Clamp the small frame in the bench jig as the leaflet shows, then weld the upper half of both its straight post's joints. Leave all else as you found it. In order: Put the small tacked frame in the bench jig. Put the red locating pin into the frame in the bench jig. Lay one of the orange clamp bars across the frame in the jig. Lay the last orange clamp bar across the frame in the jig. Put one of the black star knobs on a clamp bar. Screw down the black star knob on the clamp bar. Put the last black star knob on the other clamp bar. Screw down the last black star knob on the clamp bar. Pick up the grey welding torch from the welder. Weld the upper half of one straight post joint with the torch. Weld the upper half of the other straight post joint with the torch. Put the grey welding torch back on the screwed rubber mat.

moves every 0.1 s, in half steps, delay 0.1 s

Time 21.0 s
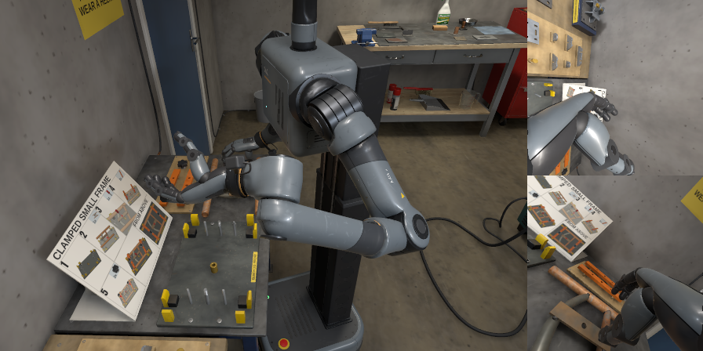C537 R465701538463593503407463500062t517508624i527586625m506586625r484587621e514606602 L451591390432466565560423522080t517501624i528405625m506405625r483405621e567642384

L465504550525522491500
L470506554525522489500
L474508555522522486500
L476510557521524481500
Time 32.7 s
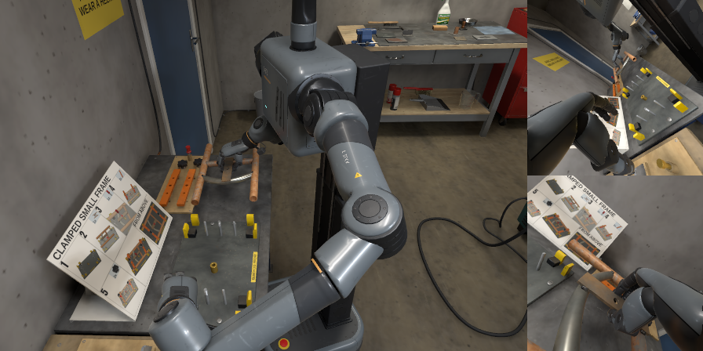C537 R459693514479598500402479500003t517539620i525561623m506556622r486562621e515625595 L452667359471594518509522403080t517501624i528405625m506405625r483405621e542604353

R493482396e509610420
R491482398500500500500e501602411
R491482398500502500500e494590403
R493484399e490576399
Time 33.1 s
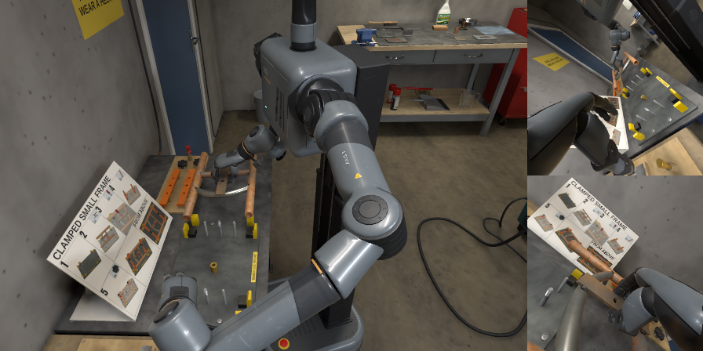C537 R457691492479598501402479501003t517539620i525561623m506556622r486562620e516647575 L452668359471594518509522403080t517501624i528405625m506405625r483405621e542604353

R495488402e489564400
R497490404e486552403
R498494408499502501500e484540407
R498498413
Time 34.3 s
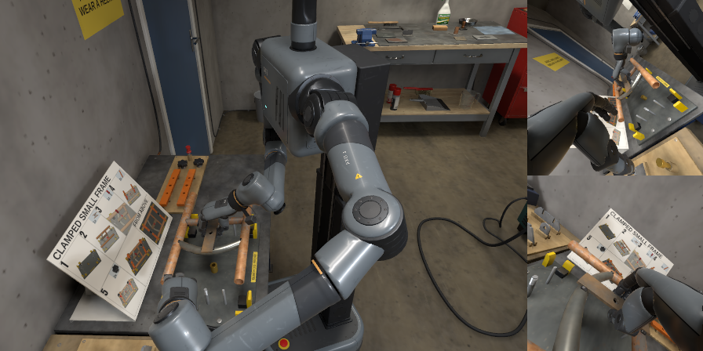C537 R454695435479598501402479503003t517539620i525561623m506556622r486562620e503663522 L452668359471594519509522403080t517501624i528405625m506405625r483405621e542604353

R502492485e478498487
hold
hold
hold
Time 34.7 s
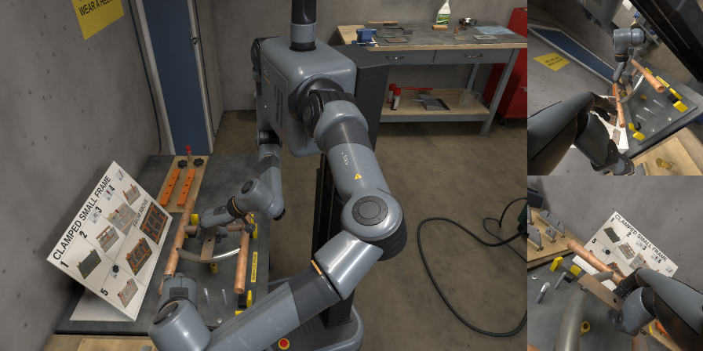C537 R454696432479598501402479503003t517538620i525560623m506556622r486562620e500663520 L452668359471594519509522403080t517501624i528405625m506405625r483405621e542604353

hold
hold
hold
R504488502
hold
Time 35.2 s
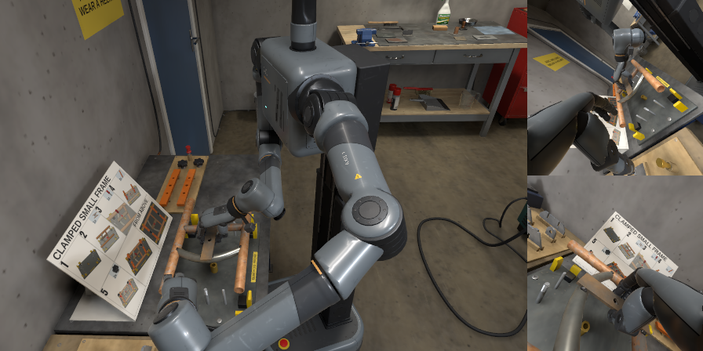C537 R454696432479598501402479503003t516538621i525560623m506556622r486562620e500663521 L452668359471594519509522403080t517501624i528405625m506405625r483405621e542604353

hold
hold
R501498501
R501504501500500503500e481500503
R501514501e470500505
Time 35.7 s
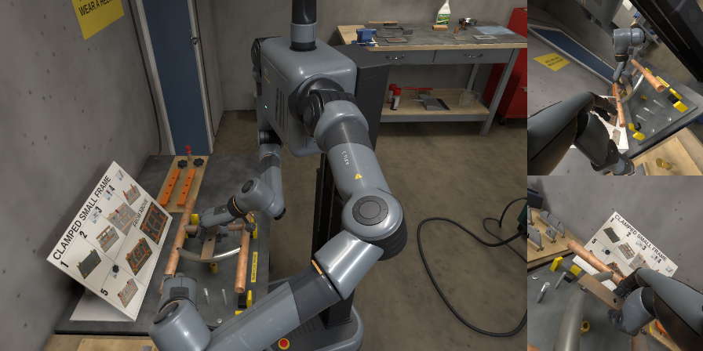C537 R454696432479598501402479503003t516538620i525560623m506556622r486562620e499663521 L452668359471594519509522403080t517501624i528405625m506405625r483405621e542604353

R499522501500500506500e480500505
R499530501498500507500e493500504
R500528500498500507500t504525489r500493497e497500503
R503518500498500504500
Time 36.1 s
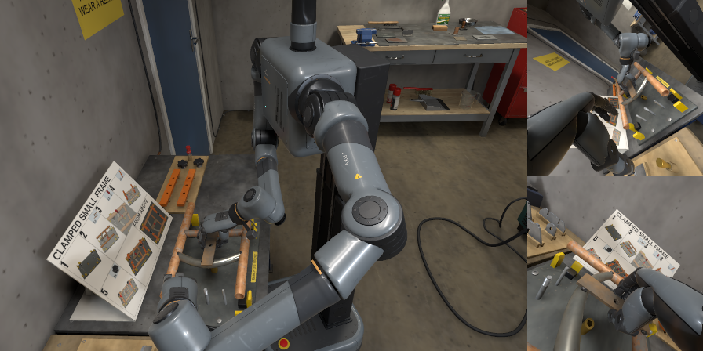C537 R453704432475597500403475503003t516538621i525560623m506556622r486561620e496663522 L452668359471594519509522403080t517501624i528405625m506405625r483405621e542604353

R503508500
R503500500499500501500
hold
hold
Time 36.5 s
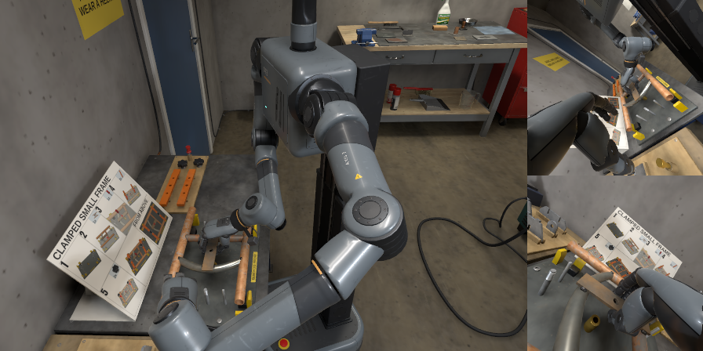C537 R453707432473596499404473503003t517538621i525560623m506556622r486561619e496663522 L452668359471594519509522403080t517501624i528405625m506405625r483405621e542604353

hold
R501496501
R503502500
R503510500499500501500
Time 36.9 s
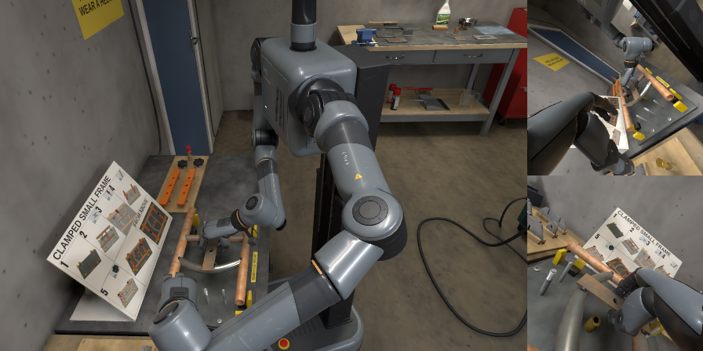C537 R453708432473596499404473503003t517538621i525560623m506556622r486561619e496663522 L452668359471594519509522403080t517501624i528405625m506405625r483405621e542604353

R503512500
R501514501
R503512500
R503510500
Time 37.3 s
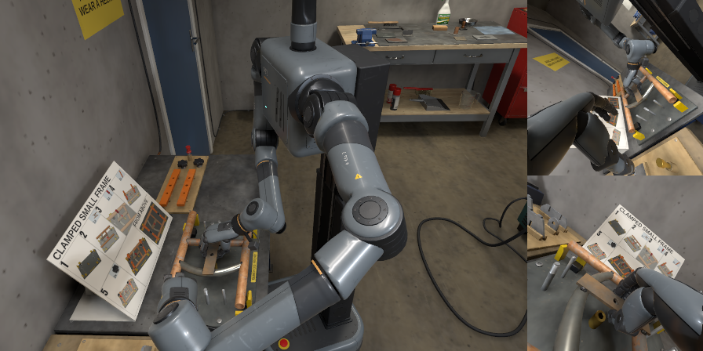C537 R453713432473596498404473503003t517538621i525560623m506556622r486561619e496663521 L452668359471594519509522403080t517501624i528405625m506405625r483405621e542604353

R501508501
R501504501
R501506501t503519493i499484494m500497499r500495498
R501508501t501506498i500494498m500499499r500498499
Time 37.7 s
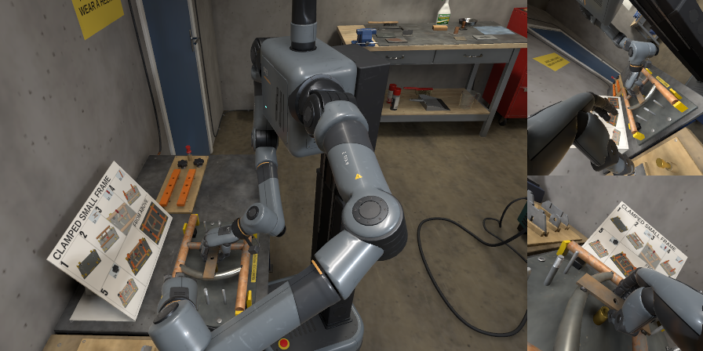C537 R453716431473596498404473503002t516539620i525560623m506556622r486561619e496662521 L452668359471594519509522403080t517501624i528405625m506405625r483405621e542604353

R500508503500500500500t500499501i500500501m500501500r500501500
R499510501t500497501i500500499
R499512501t500496501i500500499m500501499r500501500
Rt501495502i500500499m500501500r500501500
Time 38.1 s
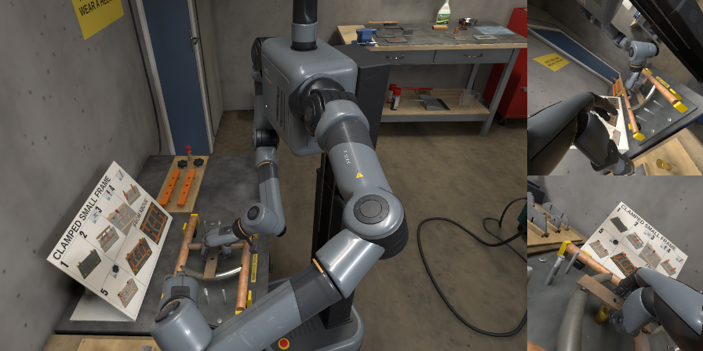C537 R453716431472596497404472504005t516540619i525564624m506558623r486564620e496662521 L452667359471594518509522403080t517501624i528405625m506405625r483405621e542604353

Rt501489503i500504500m500507500r500505500
Rt501477505i501512501m500517501r499508500
Rt502466504i502520500m500524500r499516500
R501512501t503461504i501514500m500519500r498518500
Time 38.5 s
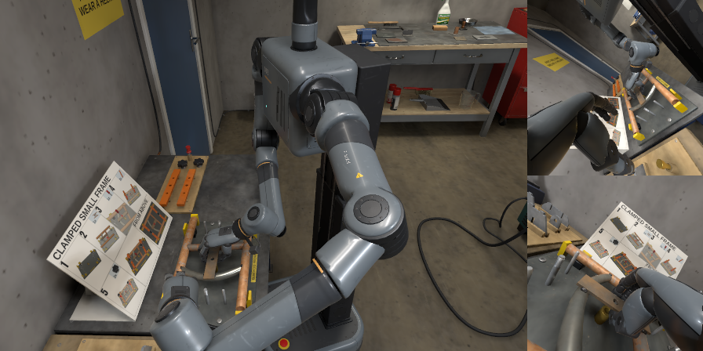C537 R453716431472596497404472504018t516537619i526573625m506571623r485571620e496662521 L452668359471594518509522403080t517501624i528405625m506405625r483405621e542604353

Rt503459503i500505500m500507501r499508501
Rt502465501m500499501
Rt499501500i500498500r500497500
Rt498514501i500499500
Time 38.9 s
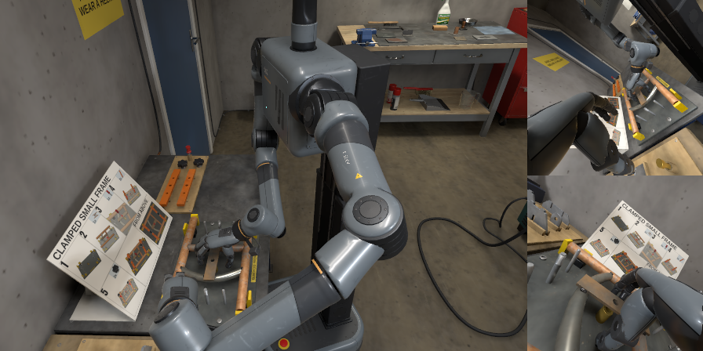C537 R453718431472596498404472503070t519495622i527582625m506582624r484582621e496663520 L452668359471594519509522403080t517501624i528405625m506405625r483405621e542604353

Rt498515501
Rt499508500
hold
R499502501t500502500
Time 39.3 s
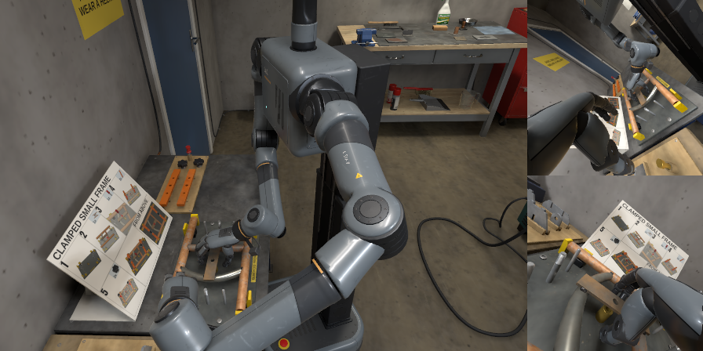C537 R453718431473596498404473503053t517511623i527581625m506581624r484581621e496662521 L452668359471594518509522403080t517501624i528405625m506405625r483405621e542604353

hold
hold
hold
R501490501t500494500i501506500m500506500r499506500
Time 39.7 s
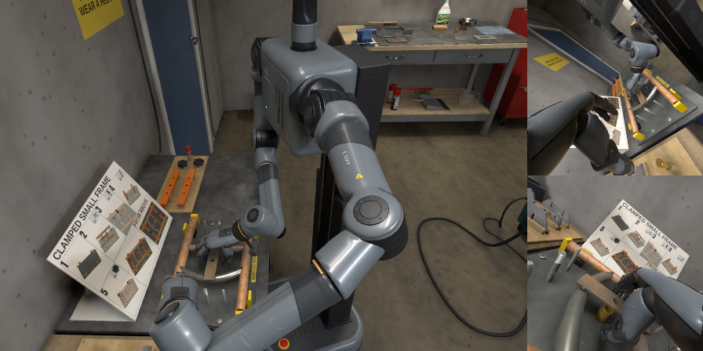C537 R453718432473596498404473503052t517512623i527581625m506581624r484581621e496662521 L452668359471594519509522403080t517501624i528405625m506405625r483405621e542604353

R500478500t500491500i501509500m500509500r499509500
R500460500
R501446501t500505500i500496500m500496500r500496500
R500438503501500499500t500506500i499490500m500489500r501492500e495500507
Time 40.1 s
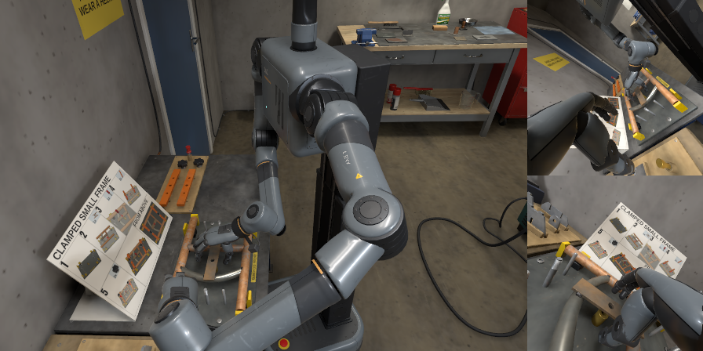C537 R453711432473596498404473503068t517505623i527589625m506589624r484589621e497663522 L452668359471594519509522403080t517501624i528405625m506405625r483405621e542604353

R500436508503498497500t500506500i499490500r501494500e493500507
R499448520509496492500t500505500r500495500
R497466532512496487500m500498500r500496500
R496482547517494483500t500504500i500499500
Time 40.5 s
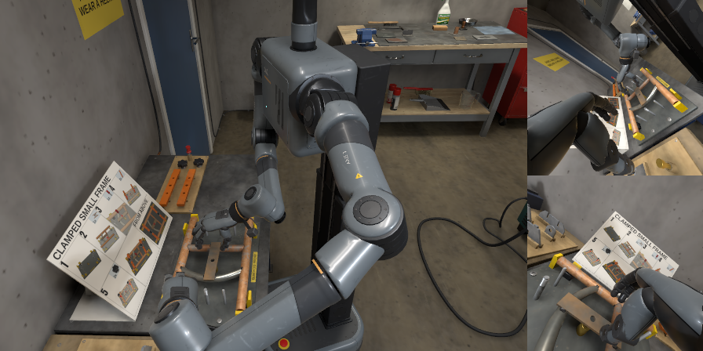C537 R453699435477597501403477500049t517513624i526578625m506578624r484580621e496663525 L452668359471594519509522403080t517501624i528405625m506405625r483405621e542604353

R493492558521490478500i500497500m500498500
R492500563524490476500t500510499i499493499m500497499
R494504565524490476500t500501500i500501500m500501500
R494504565524490476500i500503500m500501500e491498529
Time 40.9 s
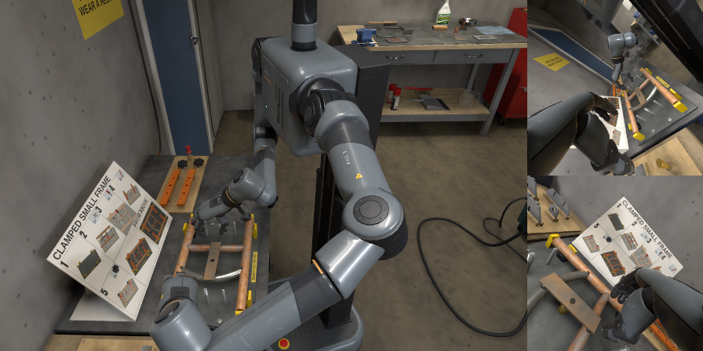C537 R452698448493599516401494491039t517520623i526574624m506576624r485578621e497663533 L452668359471594519509522403080t517501624i528405625m506405625r483405621e542604353

R495504566525490474500
R496504571524490473500i500501500
R497504575521490473500
R500502581519490473500
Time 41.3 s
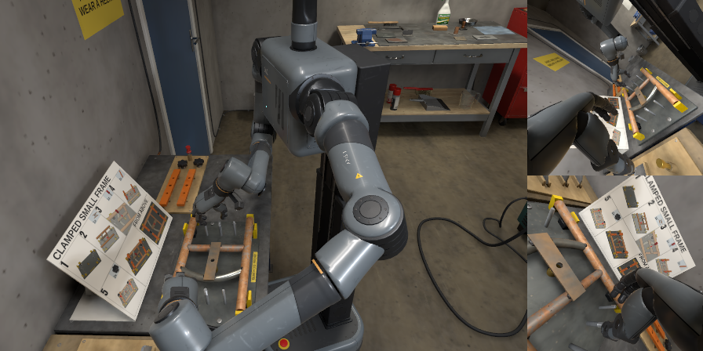C537 R452699464510594533403516484044t517517623i526578624m506577624r485578621e496663540 L452668359471594519509522403080t517501624i528405625m506405625r483405621e542604353

R504502582516488470500
R507502585516488470500e503490551
R506500588513488470500e503488551
R506500591512488468500e508486551
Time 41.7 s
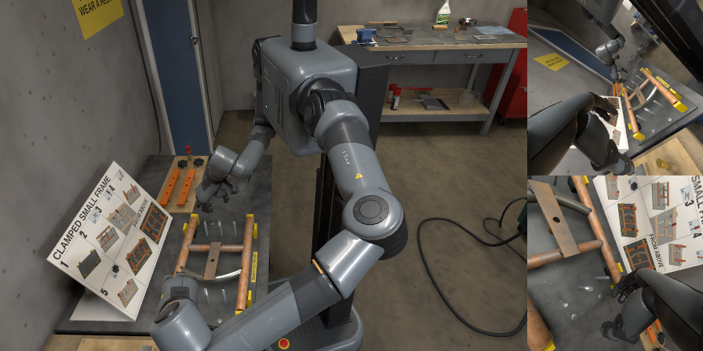C537 R454699483527585545410539479044t517516623i526578624m506577624r485578621e497660551 L452668359471594519509522403080t517501624i528405625m506405625r483405621e542604353

R508502592512488468500e511484552
R509500594509488468500
R510500598506488468500
R510500601500488467500
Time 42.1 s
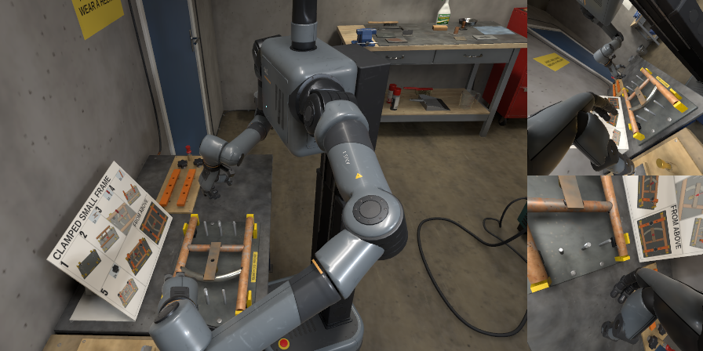C537 R456699504542574553425561474044t517516623i526578624m506577624r485578621e501656563 L452668359471594519509522403080t517501624i528405625m506405625r483405621e542604353

R511502603498490467500
R510502604496490469500
R507500604495488470500
R507500604490488471500
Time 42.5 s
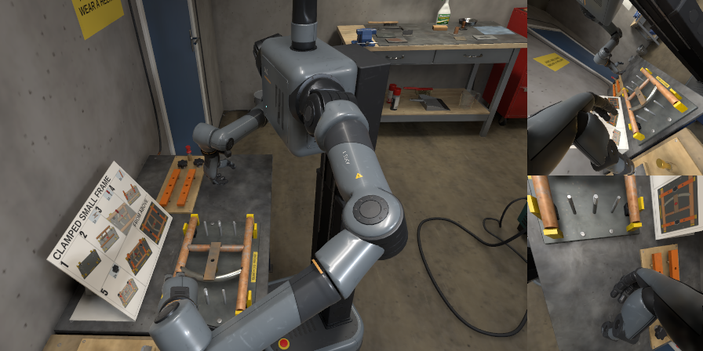C537 R459699528553563556445576466044t517516623i526578624m506577624r485578621e508648576 L452668359471594519509522403080t517501624i528405625m506405625r483405621e542604353

R504500604484488474500
R500500605481488476500e518446553
R497498605478488479500e508438557
R490498600475488484500e512446543
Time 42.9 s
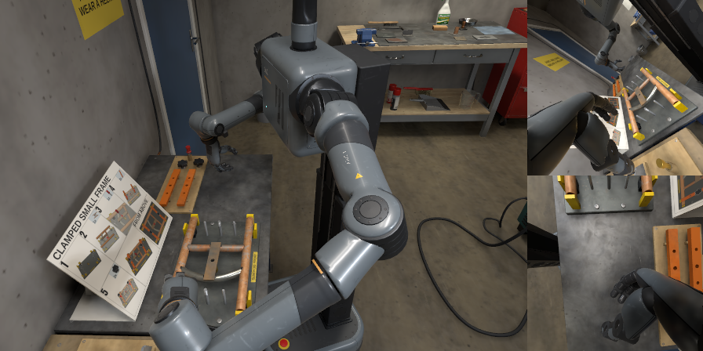C537 R460699551560560554464580452044t517516623i526578624m506577624r485578621e512636588 L452668359471594519509522403080t517501624i528405625m506405625r483405621e542604353

R482498594472488490500
R477498585470488497500
R472498579469486501500
R464498570470486505500
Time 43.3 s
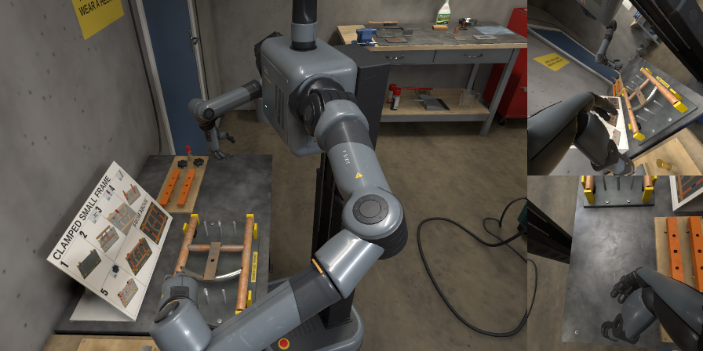C537 R456699571558567546474569432044t517516623i526578624m506577624r485578621e514629592 L452668359471594519509522403080t517501624i528405625m506405625r483405621e542604353

R457496563471486510500
R453496553474484516500
R451498544476484519500
R447498537478484520500
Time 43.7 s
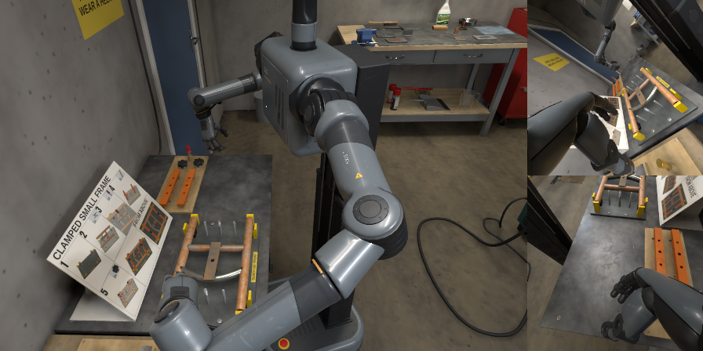C537 R446699584546581536477550417044t517516623i526578624m506577624r485578621e512629593 L452668359471594519509522403080t517501624i528405625m506405625r483405621e542604353

R445496528477484523500
R442496522479484524500
R442496517482484524500
R441492512484484527500
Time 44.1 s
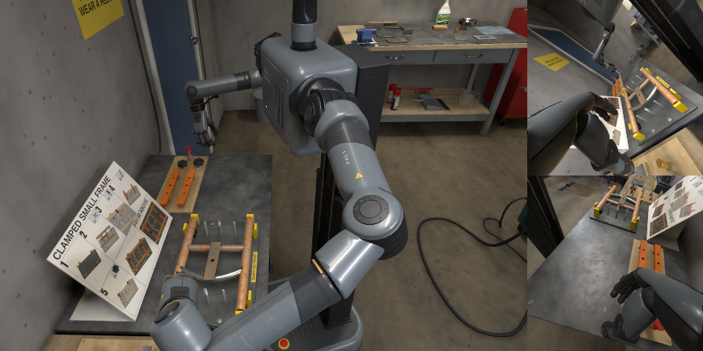C537 R433698590527593526481532407044t517516624i526578624m506577624r485578621e507630593 L452668359471594519509522403080t517501624i528405625m506405625r483405621e542604353

R442486507486484529500
R439478501487482528500
R441476497488482529500
R442474495490484528500
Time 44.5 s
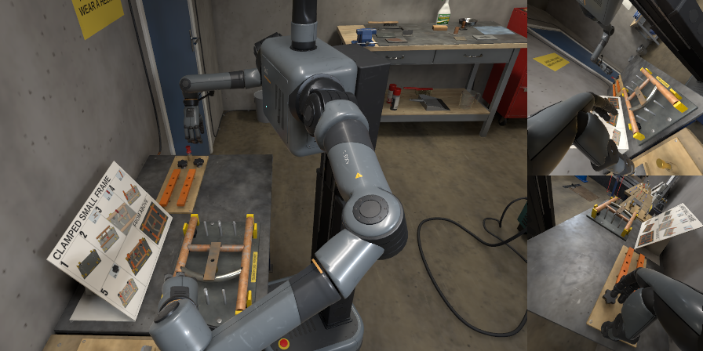C537 R419695590503598518488519402044t517516623i526578624m506577624r485578621e502632592 L452668359471594519509522403080t517501624i528405625m506405625r483405621e542604353

R448476493490486525500
R458480495492488521500
R470486497495492515500
R485492498
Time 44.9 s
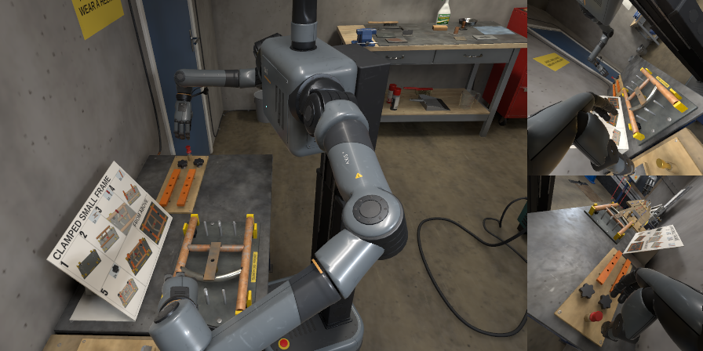C537 R408690589484598512495511401044t517516624i526578624m506577624r485578621e498633591 L452668359471594519509522403080t517501624i528405625m506405625r483405621e542604353

R494498500500498503500
hold
hold
R501508501497500497500
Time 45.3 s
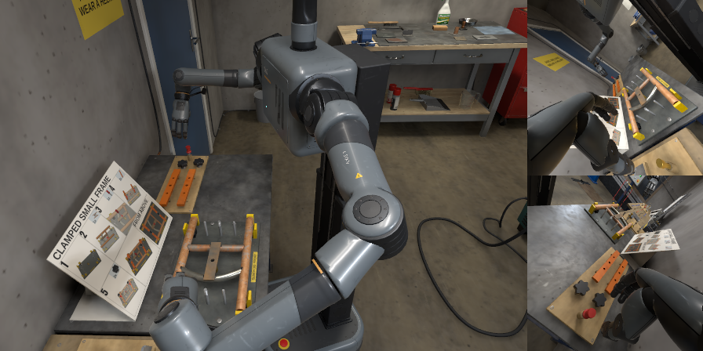C537 R406689589482598511497510401044t517516624i526578624m506577624r485578621e498633591 L452668359471594519509522403080t517501624i528405625m506405625r483405621e542604353

R500518503496500493500
R496534504494500487500
R494546505490502482500
R493552504490502482500
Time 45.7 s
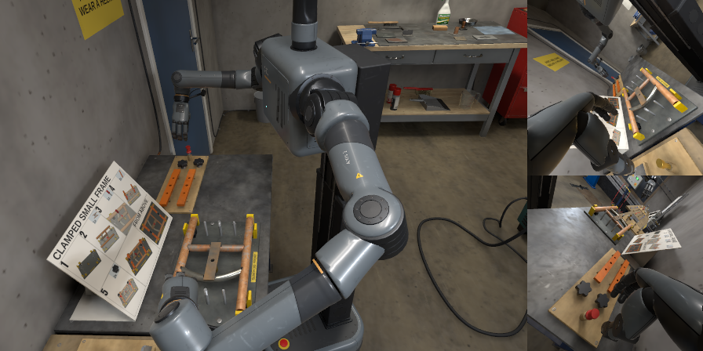C537 R406695589489599507497506400044t517516624i526578624m506577624r485578621e491634589 L452668359471594519509522403080t517501624i528405625m506405625r483405621e542604353

R494552503491500484500
R499544501495500488500
R500536500497500494500
R500528500
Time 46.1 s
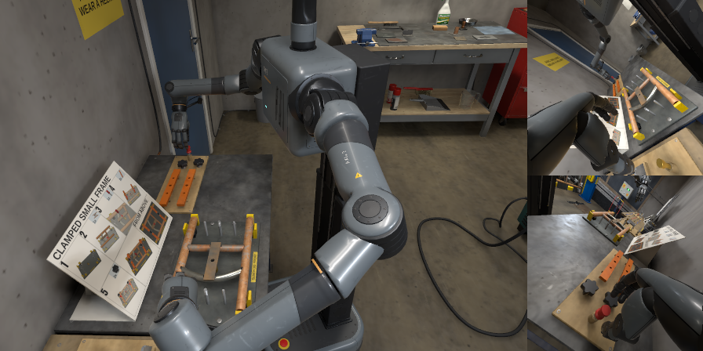C537 R405706590500600500497500400044t517516624i526578624m506577624r485578621e481635585 L452668359471594518509522403080t517501624i528405625m506405625r483405621e542604353

R500522500
R500518500
R501512501
hold
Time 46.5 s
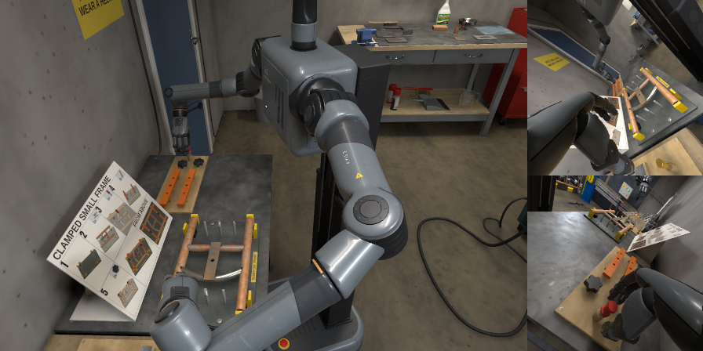C537 R405711590500600500497500400044t517516624i526578624m506577624r485578621e480636584 L452668359471594519509522403080t517501624i528405625m506405625r483405621e542604353

R500500500
Rt500503500i500498500m500498500r500498500
Rt500505500i500495500m500496500r500495500
Rm500496500
Rt500504500i500496500m500496500r500495500
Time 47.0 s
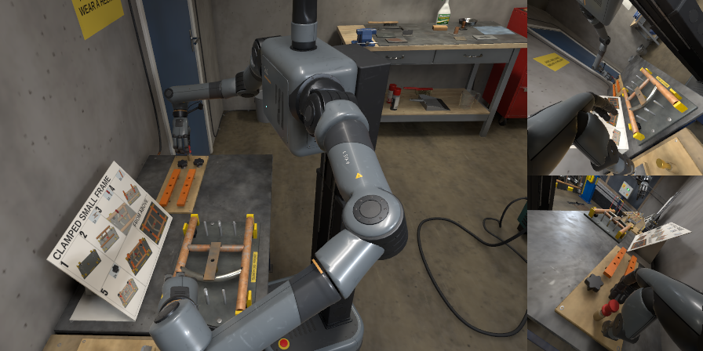C537 R405711590500600500497500400038t517520624i526574624m506574624r485575621e480636583 L452668359471594519509522403080t517501624i528405625m506405625r483405621e542604353

Rt500504500i500496500m500496500r500495500
Ri500496500m500496500r500495500
Rt500504500i500496500m500496500r500495500
Rt500504500i500496500m500496500r500495500
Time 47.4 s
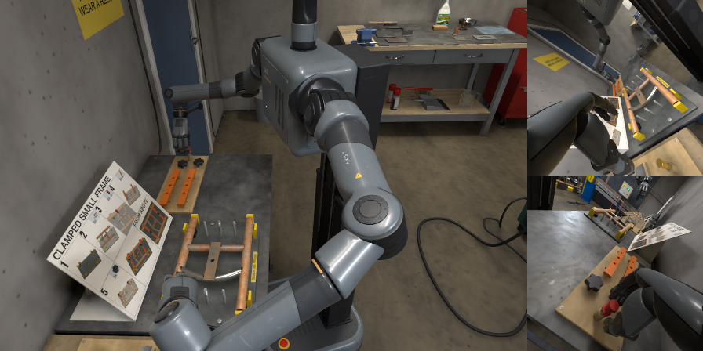C537 R405711590500600500497500400029t517524624i526570624m506570624r485569621e480636583 L452668359471594519509522403080t517501624i528405625m506405625r483405621e542604353

Rt500504500i500496500m500496500r500496500
Rt500504500i500496500m500496500r500495500
Rt500504500i500496500m500496500r500495500
Rt500504500i500496500m500496500r500495500
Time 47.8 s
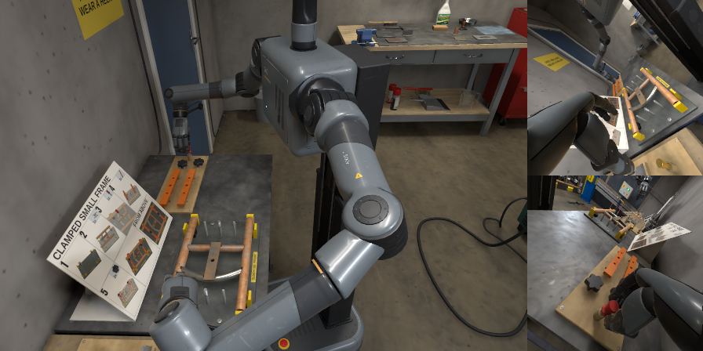C537 R405711590500600500497500400020t517528624i525565624m506565624r486563621e480636584 L452668359471594519509522403080t517501624i528405625m506405625r483405621e542604353

Rt499500500i500501500m500496500r500495500
Rt500499500i500501500m500496500r500495500
Rm500496501r500495500
Rm500496500r500495500
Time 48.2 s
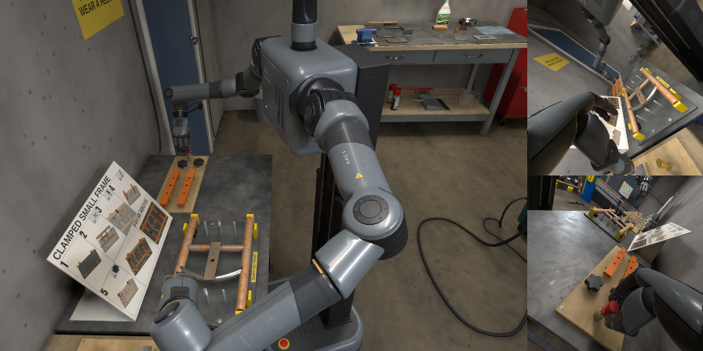C537 R405711590500600500497500400017t517529624i525565625m506560624r487557621e480636584 L452668359471594519509522403080t517501624i528405625m506405625r483405621e542604353

Rm500495500r500495500
Rm500494500
Rm500495500
Rt500509498i500495499m500499499r500502500
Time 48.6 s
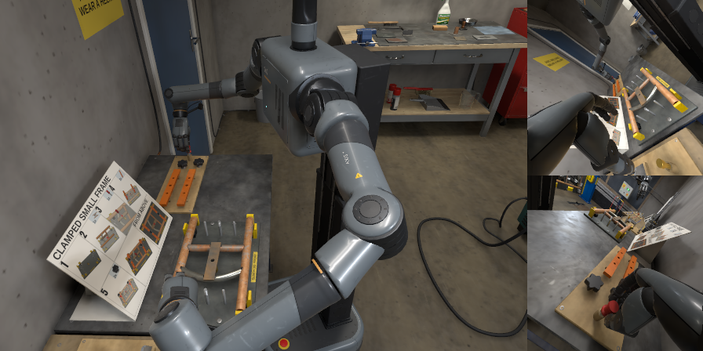C537 R405711590500600500497500400014t517528624i525565625m506553625r487551621e480636584 L452668359471594519509522403080t517501624i528405625m506405625r483405621e542604353

Rt501517496i499491498m500498498
Rt501513497i499493498m500499499
Ri499491498m500499499
R500500500t502511497i499489497m500498499
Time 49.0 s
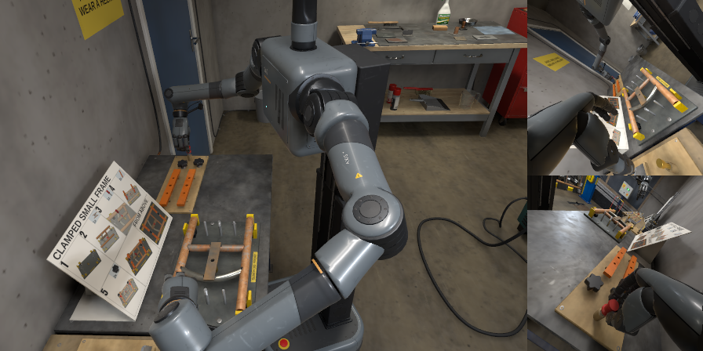C537 R405711590500600500497500400009t516533623i525565625m506552623r487554621e480636583 L452668359471594519509522403080t517501624i528405625m506405625r483405621e542604353

hold
Rt503513496i499488496r500499500
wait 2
R500494500
R500488500
R500478500
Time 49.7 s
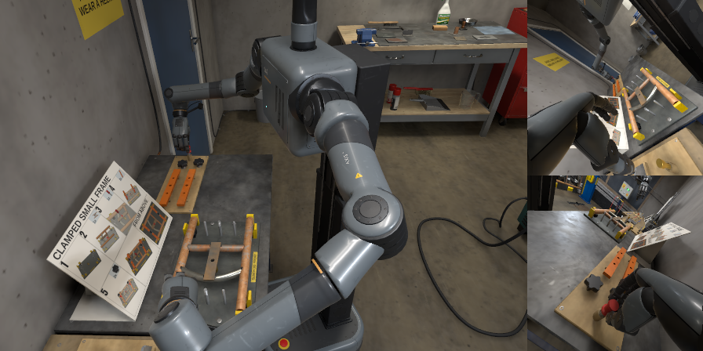C537 R405710590500600500497500400008t516533623i525564625m506551623r487553621e480636584 L452668359471594519509522403080t517501624i528405625m506405625r483405621e542604353

R500468500
R501460499
R501454499t503514496
R503450497t503515495i499487496
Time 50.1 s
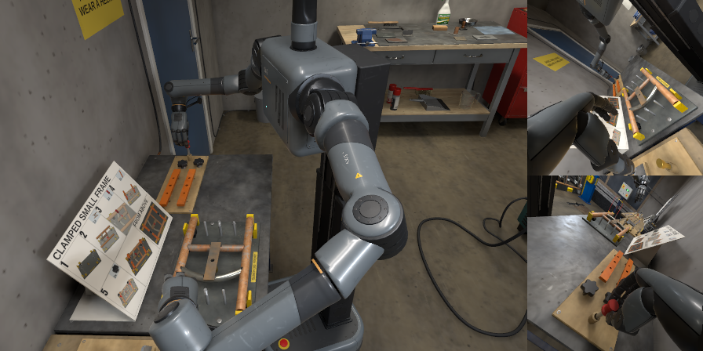C537 R405701590500600500497500400008t516533623i525564625m506551623r487553621e484634587 L452668359471594519509522403080t517501624i528405625m506405625r483405621e542604353

R503446492500498500500
R511450474500494500500
R521456454499490499500t503515495i499486496
R531470432499488499500t504516495m500498500
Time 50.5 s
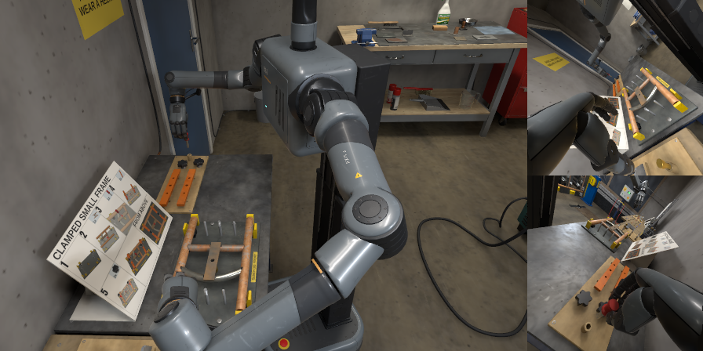C537 R408690584500600501501501400008t516534623i525565625m506551623r487553621e489632589 L452668359471594519509522403080t517501624i528405625m506405625r483405621e542604353

R536482417500484500500t504518494i499484495m500498499
R542492409500482500500
R544496405499482499500
R542498403499482499500m500499500
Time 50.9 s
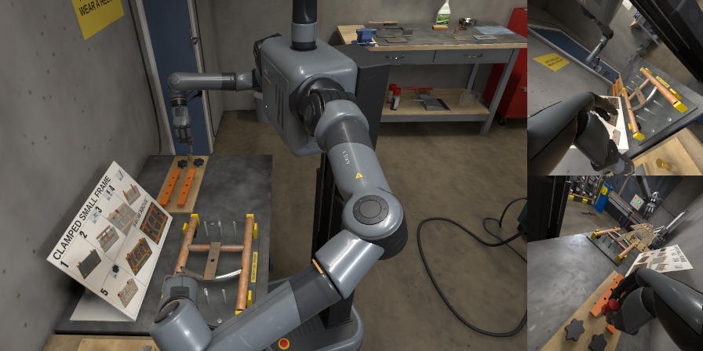C537 R416687564499600501514501401007t517534623i525565625m506550623r487553621e497635589 L452668359471594519509522403080t517501624i528405625m506405625r483405621e542604353

R541498405499482499500
R542498406499482499500
R544498405499480499500
R542498403497480500500
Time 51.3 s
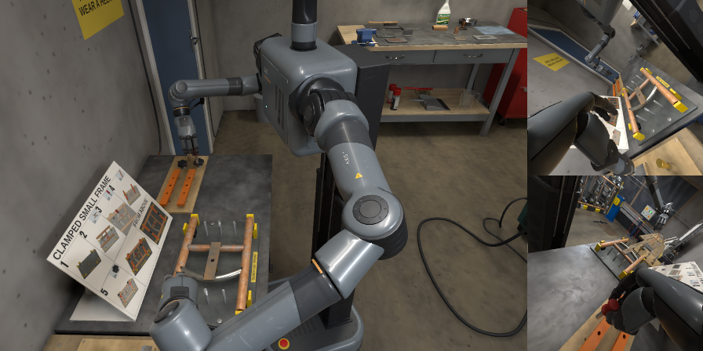C537 R426687543500600501528501404007t517534623i525565625m506550623r487553621e500637587 L452668359471594519509522403080t517501624i528405625m506405625r483405621e542604353

R541496405497482500500
R544496405500482500500
R542496406500482500500
R541498405499482499500
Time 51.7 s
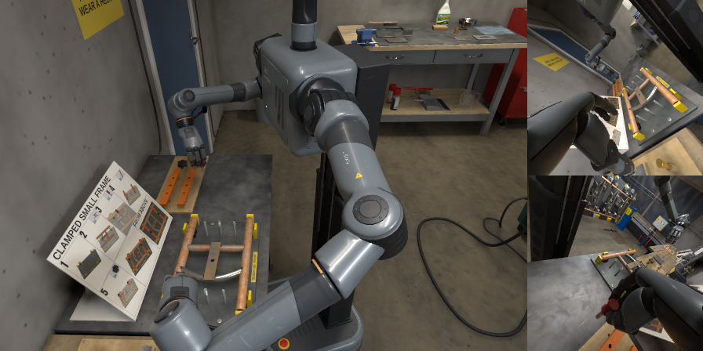C537 R435686521500600501542501409007t517534623i525565625m506550623r487553621e498640585 L452668359471594518509522403080t517501624i528405625m506405625r483405621e542604353

R539498403499482499500
R532498401499484501500
R527500401499486501500
R524500401499486499500i499483494m500501500e457532449
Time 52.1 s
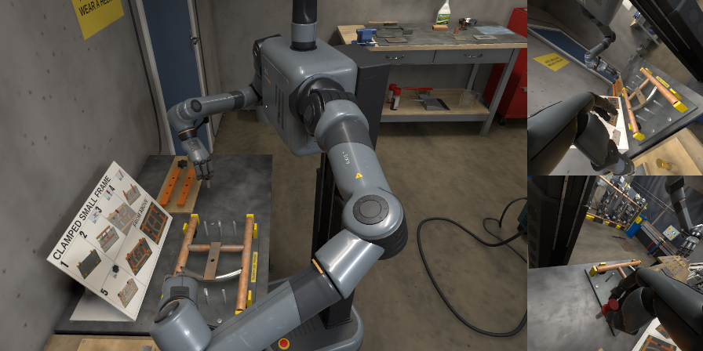C537 R442686499500600501553501415007t517534623i525565625m506550623r487553621e490645578 L452668359471594518509522403080t517501624i528405625m506405625r483405621e542604353

R520500399499486499500e455534441
R518502398499486501500
R518502398499486501500
R518502398499486501500
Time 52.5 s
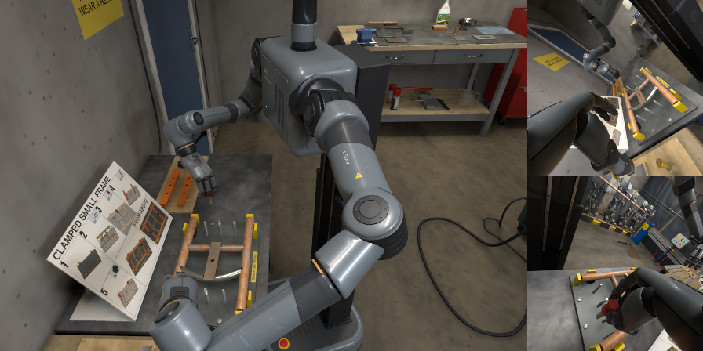C537 R446687476500600501562501421007t516534623i525565625m506551623r487553621e479651564 L452668359471594518509522403080t517501624i528405625m506405625r483405621e542604353

R518502398499486501500
R518502398500486500500e462516416
R516502397500488500500
R517504399497488500500
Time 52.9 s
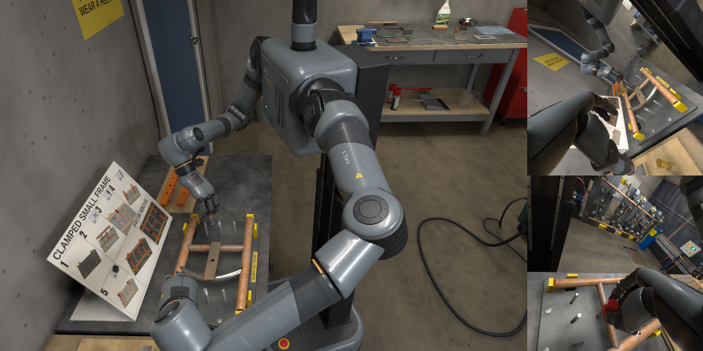C537 R450688453500600502570501428007t516534623i525565625m506551623r487553621e469654545 L452668359471594518509522403080t517501624i528405625m506405625r483405621e542604353

R517504402497488500500
R515510412499488501500
R511516426499490501500
R508524452499494501500e485490460
